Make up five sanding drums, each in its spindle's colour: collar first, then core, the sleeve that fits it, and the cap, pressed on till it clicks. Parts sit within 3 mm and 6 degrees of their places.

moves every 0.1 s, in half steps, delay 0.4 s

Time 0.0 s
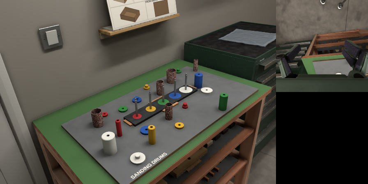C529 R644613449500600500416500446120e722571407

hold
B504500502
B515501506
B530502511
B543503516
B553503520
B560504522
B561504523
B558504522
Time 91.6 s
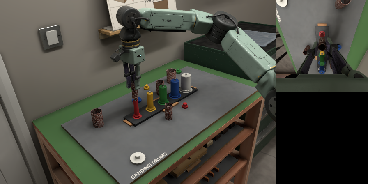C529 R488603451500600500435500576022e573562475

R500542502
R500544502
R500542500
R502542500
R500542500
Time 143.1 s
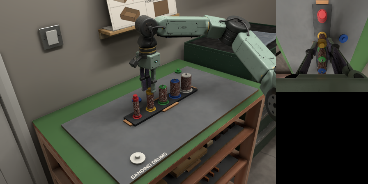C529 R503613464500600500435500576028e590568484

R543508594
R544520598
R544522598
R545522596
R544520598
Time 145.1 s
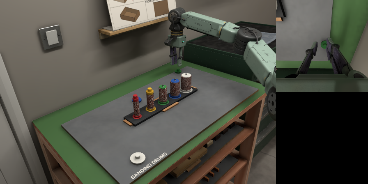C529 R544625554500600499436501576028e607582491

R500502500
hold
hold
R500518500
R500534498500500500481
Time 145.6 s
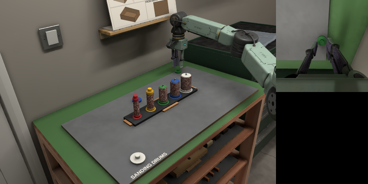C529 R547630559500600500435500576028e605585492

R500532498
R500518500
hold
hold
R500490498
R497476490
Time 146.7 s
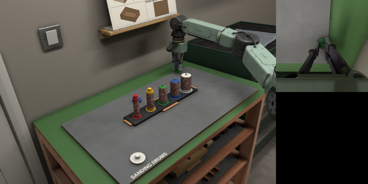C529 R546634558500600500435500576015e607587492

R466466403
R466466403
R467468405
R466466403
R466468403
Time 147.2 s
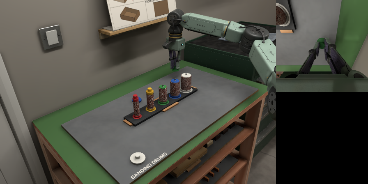C529 R539623538500600501435500576015e614580490

R464468401
R466468403
R466468403
R465470405
R467476409
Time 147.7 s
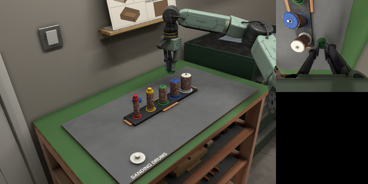C529 R530614512500600501436500576015e615574489

R470484416
R476500433
R482516451
R491522475
R497520494
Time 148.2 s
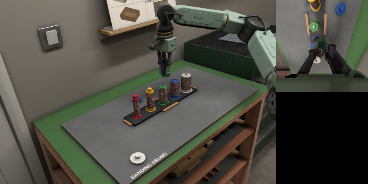C529 R521606487500600501436500576015e609568486

hold
hold
R500500500
hold
hold
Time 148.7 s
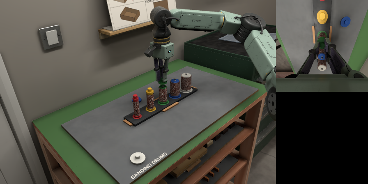C529 R518609476500600500436500576015e605568486

R502502500
R502506500
R500510500
R500512502
R500516500
R500518500
R500522500
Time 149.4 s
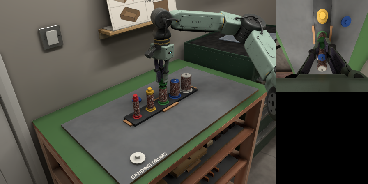C529 R518610476500600500435500576015e605568486

R500530500
R500534500
R500534500
R500534500
hold
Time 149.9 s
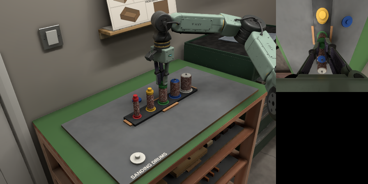C529 R518613476500600500436500576015e606569487

hold
R500516500
R500502500
R500498500
hold
hold
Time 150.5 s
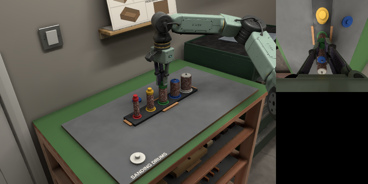C529 R518614476500600500435500576015e606570487

R500498500500500500513
hold
R500498500
hold
hold
hold
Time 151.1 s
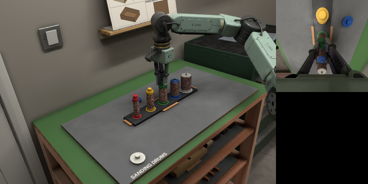C529 R518614476500600500435500576018e606570487

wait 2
R500488500
R496476501
R477464509
R454464516
R431490524
R418524528
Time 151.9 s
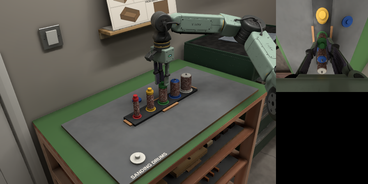C529 R518613476500600500436500576028e606569487

R418548530
R422558529
R433566524
R447568520
R466564512
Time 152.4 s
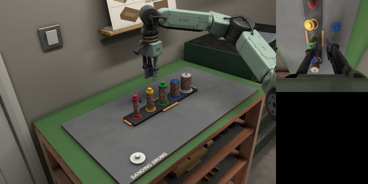C529 R502610482501600499435501576028e588570484

R483554506
R494538503
R498526502
hold
hold
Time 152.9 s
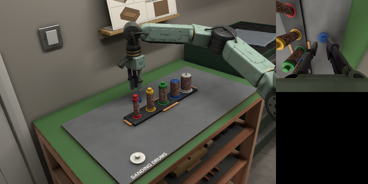C529 R489625487501600500435501576028e578577484

hold
R500500500
R500504500
R502518500
R502532500500500500481
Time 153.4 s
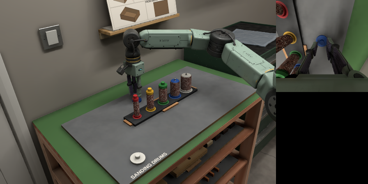C529 R488630487500600500436500576028e577580485

R502530500
R500518500
hold
hold
R500490500
R504474500
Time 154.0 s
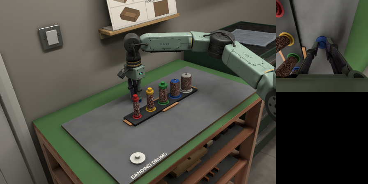C529 R488635487500600500436500576020e578582485

R518446500500500500504
R536426500
R558420503
R572426503
R580432504
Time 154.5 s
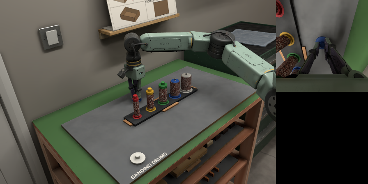C529 R488633487500600500436500576015e578581485

R586436505
R592442505
R594448504
R594462504
R588482505
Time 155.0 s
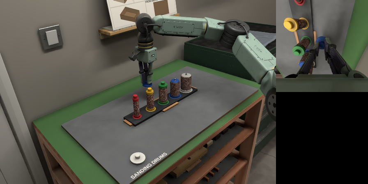C529 R506613488500600501436499577015e597569486

R566512504
R538534501
R514536500
R504526500
R500512500
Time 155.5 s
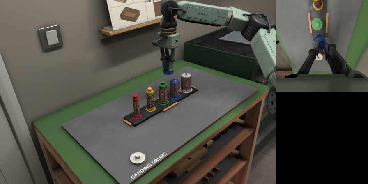C529 R530603489500600501436499577015e618567486

hold
hold
R500504502
R500508502
R500510500
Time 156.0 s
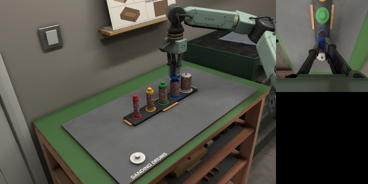C529 R533610489500600500436500576015e620570486

R500510500
R500514500
R500520500
R500524500
R500530500
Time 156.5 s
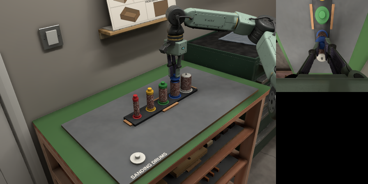C529 R533611489500600500436500576015e620570487

R500534500
R502532502
R502534502
hold
hold
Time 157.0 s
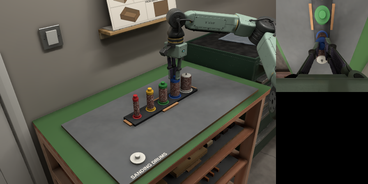C529 R532614489500600500436499577015e621572487

R502516502
R502502502
R502498502
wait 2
R502498502500498500513
hold
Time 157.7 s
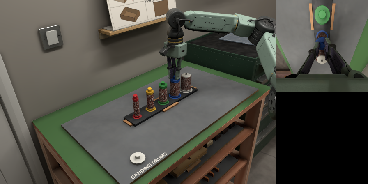C529 R532614489500600500436500577015e621572487

R500498502500500500500
hold
R500500498
hold
hold
hold
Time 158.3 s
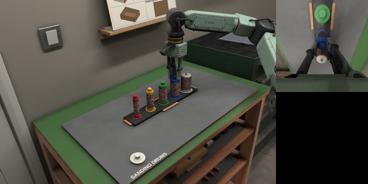C529 R533613489500600500435500576028e621572487

R500486500
R497470494
R486458470
R473458442
R462474419
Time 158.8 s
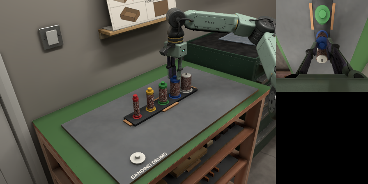C529 R533613489500600500435500576028e621572487

R457496406
R456514402
R454522400
R454526400e427516503
R454526400e421522502
